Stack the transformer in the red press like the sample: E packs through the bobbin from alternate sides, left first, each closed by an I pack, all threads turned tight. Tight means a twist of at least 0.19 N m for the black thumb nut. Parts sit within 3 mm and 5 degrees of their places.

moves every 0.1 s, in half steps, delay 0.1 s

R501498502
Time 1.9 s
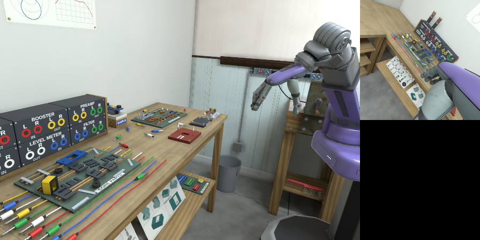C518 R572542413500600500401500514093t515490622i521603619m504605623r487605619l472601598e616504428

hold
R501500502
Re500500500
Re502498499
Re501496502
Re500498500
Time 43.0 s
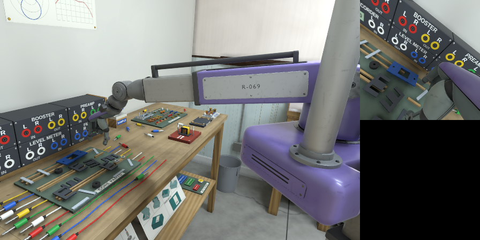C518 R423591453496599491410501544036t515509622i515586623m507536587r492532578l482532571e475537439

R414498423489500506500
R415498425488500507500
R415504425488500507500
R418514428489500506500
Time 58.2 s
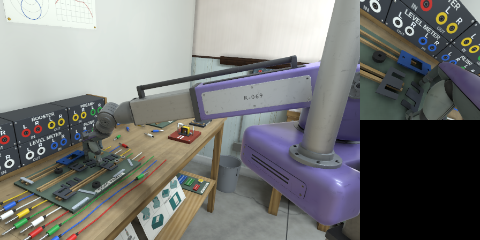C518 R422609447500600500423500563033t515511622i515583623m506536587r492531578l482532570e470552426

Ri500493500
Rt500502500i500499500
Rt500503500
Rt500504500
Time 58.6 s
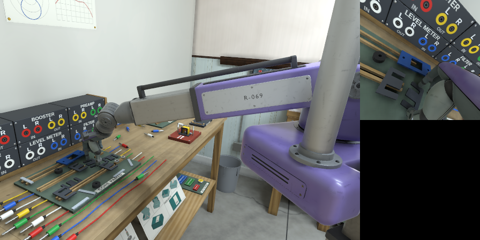C518 R422609447500600500422500563027t515515622i515579623m506536587r492531578l482532570e470552426

Rt500501500i500496500
Rt500503500i500494500m500499497r500499497l501499498
R501500502i500494500m500498496r500499496l501499496
R497500510t500504500i500495500m500498496r500499496
R494500517i500496500m500499496r500499496l501500497
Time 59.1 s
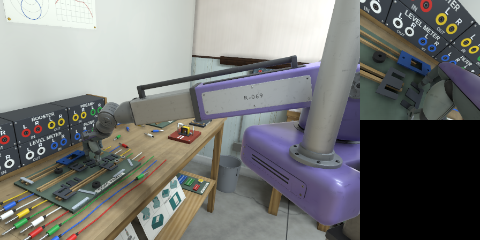C518 R422609447500600500422500563022t515517622i515574623m506535583r492531575l482531567e470552426

R491500522t500504500i500497500m500499497r500499496l501500498
R489500523
R493500515t500502499i500502500m500500501r500500499l501500501
Rt500497500i500510500m500501503r499501503l500501502
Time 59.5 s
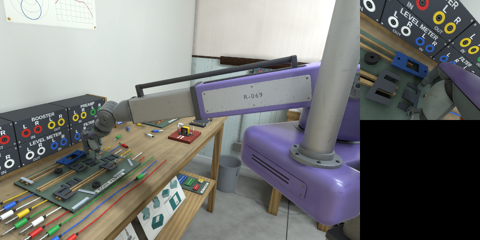C518 R420609451500600500422500563021t515516622i516571623m506533580r492530572l483531564e468552429

Rt500494500i500514500
Rt500494500i500512499m500501503r500501503l500500502
Rt499494500i499506500m500501503r500501503l500501502
Rt499495500m500501503l500501502
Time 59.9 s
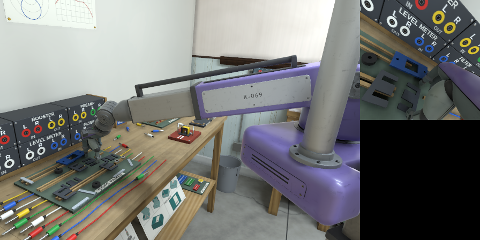C518 R420609452500600500422500563033t515511622i516585623m506535584r492531576l482532567e467552430

Rm500501502l500501504
Rt500499500r500500501l500500503
Rt500501500m500501501l500500501
Rl500500501
hold
Rt500501500
hold
R503494501
R503484501
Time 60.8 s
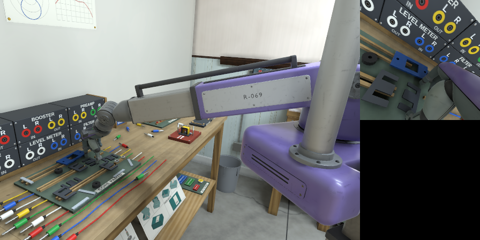C518 R420609451500600500422500563037t515509622i515586623m506536587r491531579l482532570e468552430

R503476501
R502476499
R502482499
hold
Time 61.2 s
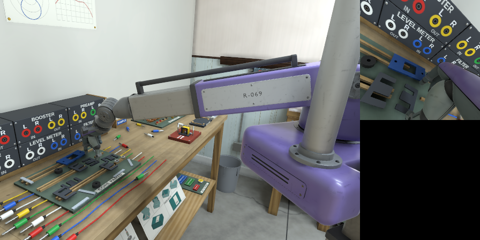C518 R420606452500600500422500563036t515509622i515586623m506536587r491531579l482532570e468549430

hold
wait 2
Rt500498501i500503500
Rt500492501i500508498
Rt500486501i500514497
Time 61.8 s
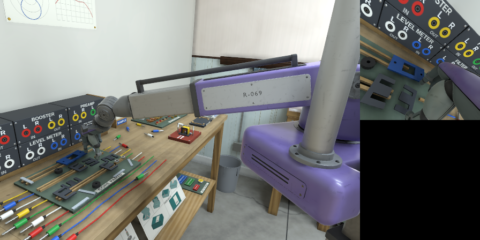C518 R420605452500600500422500563039t515508622i515587622m506536587r491531579l482532570e468548430

Rt501484499i501514496
Rt500489499
Rt500494499
hold
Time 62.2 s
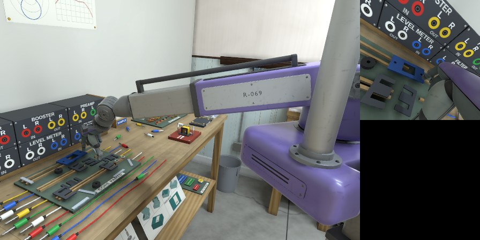C518 R420605452500600500422500563063t515491622i516603619m506536587r491531579l482532570e468549430

hold
R502498499500486500500t500502500i500499500
R502498499500468500500t500506500i499495501
R502498499500452500500t500509500i499493502
R504498499500444500500t500510500i500491503
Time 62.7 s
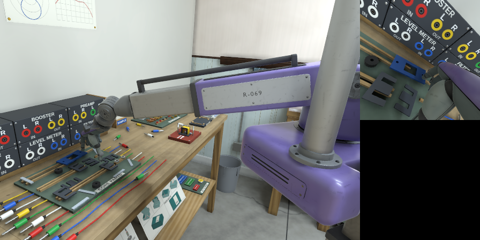C518 R420605451500600500417500555061t515493622i515601619m506536587r491531579l482532570e469548432

R503496497499440503500t500509499i500491501
R503496497499438503500t500510492i500490495
R501498497498438501500t500511487i500491490
R501498497500438500500t501509487i501491485
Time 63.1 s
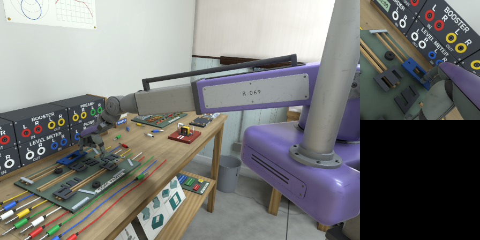C518 R420605451500600500402500519041t515506620i515589621m506536587r491531579l482532570e472549440

R503498497500438500500i501491489
R503498497500438500500t501506496i501496494
R503498497498438501500t500502499i500501500
R501498497498438501500t500507498i501496499m500499498r500499498l501500499
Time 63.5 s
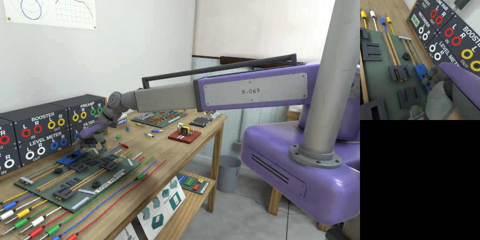C518 R420605450500600501403500477026t516516607i516578606m506536587r491531579l482532570e469549449

R504498499500438500500t500501500i500500499m499500500r500500499l500500501
R503498497499440498500t500502500i500499499m499500500l500500501
R503500497499440498500t500499500m500500501
R503504497499442498500i500499500
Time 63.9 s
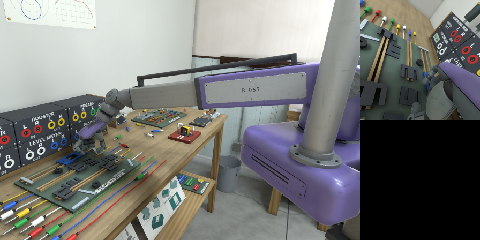C518 R421605450499600501420500440022t516519606i516578605m506536586r491531578l482532570e463549458

R503512497500454500500
R502518499500468500500
R502514499499482498500
hold
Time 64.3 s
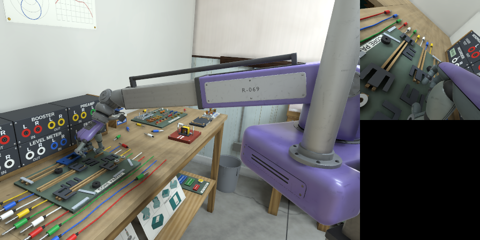C518 R421607449499600500444500417022t516519606i516577605m506536587r491532578l482532570e456551463

hold
hold
R502508499
R502522499
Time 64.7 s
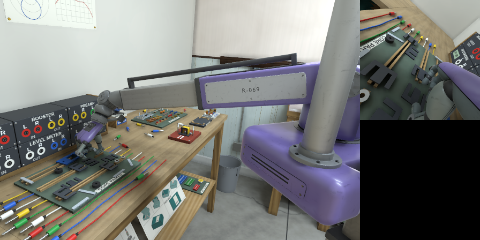C518 R421608449500600500447500415022t516519606i516577605m506536587r491532578l482532570e454552463

R502528499
R502524499
R502514499
hold
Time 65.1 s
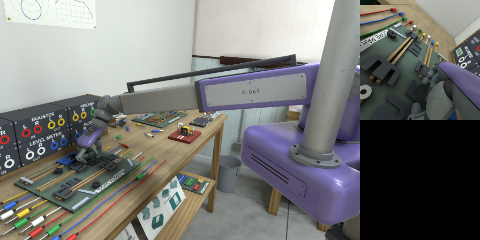C518 R421613449500600500447500415022t516519606i516577605m506536587r491532578l482532570e454556463

R502500499
Rt500503499i500496500
Rt501504498i501495500
Rt501504498
Rt501504499i501495500
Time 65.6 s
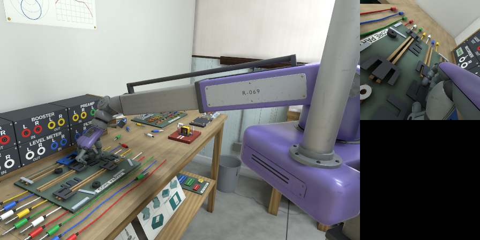C518 R420614449500600500447500415019t516521605i517575605m506536587r491532578l482532570e454557463

Rt500505500i500495500
Rt500504500i500495500
Rt500499500i500499500
Rt500502499i501496498m500500499r500499498l501500499
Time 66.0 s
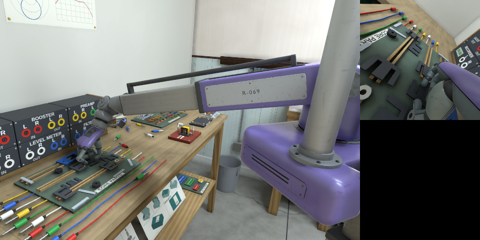C518 R421614449500600500447500415013t517525604i517572606m506536587r491532578l482532570e454557463

R503496501m500499496r500499496l501500497
R503484501t500504499i500495499m500498496l501499496
R502476499i500495499m500498496r500499496l501499496
R502470499t501505498i501494498m500498496r500499496l501499496
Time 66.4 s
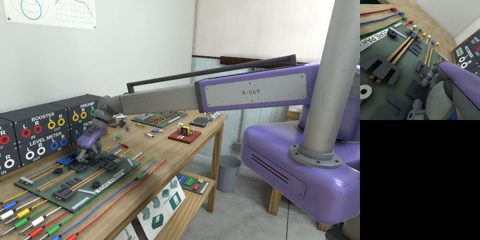C518 R421613449500600500447500415012t517525604i517571605m506535584r492531575l482532567e454556463

R502470499t501506498i501493498m500499496r500499496l501500497
R502472499t500507497i501492497m500499496r500499496l501500497
R502478499t500508498m500499496r500499496l501500497
Rt500509497i502491496m501499496r500499496l501500497
